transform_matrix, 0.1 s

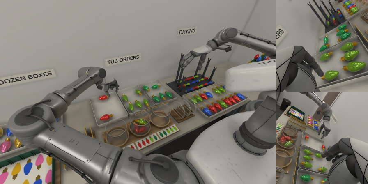R 517 -312 315, 7 16 -99, 38 91 17, 104, tips 9 -10 133, 25 112 135, 7 113 135, -11 113 131. L 696 167 151, 7 -10 -99, -31 94 -11, 27, tips 14 -21 134, 16 -81 135, 7 -47 80, -11 -44 71. Base. Camera 31 328 685, 69 -37 -62, -46 -89 2
right matrix: -0.924 0.377 0.067 0.517 0.383 0.911 0.156 -0.312 -0.002 0.169 -0.986 0.315; gripper: 0.104; thumb: 0.009 -0.010 0.133; index: 0.025 0.112 0.135; middle: 0.007 0.113 0.135; ring: -0.011 0.113 0.131
left matrix: -0.947 -0.313 0.071 0.696 -0.319 0.943 -0.095 0.167 -0.037 -0.113 -0.993 0.151; gripper: 0.027; thumb: 0.014 -0.021 0.134; index: 0.016 -0.081 0.135; middle: 0.007 -0.047 0.080; ring: -0.011 -0.044 0.071
base: 0.000 0.000 0.000

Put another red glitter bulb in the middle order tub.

right matrix: -0.924 0.377 0.066 0.518 0.383 0.911 0.156 -0.312 -0.002 0.169 -0.986 0.314
left matrix: -0.822 -0.560 0.105 0.730 -0.569 0.817 -0.093 0.177 -0.034 -0.136 -0.990 0.148; ring: -0.011 -0.043 0.071
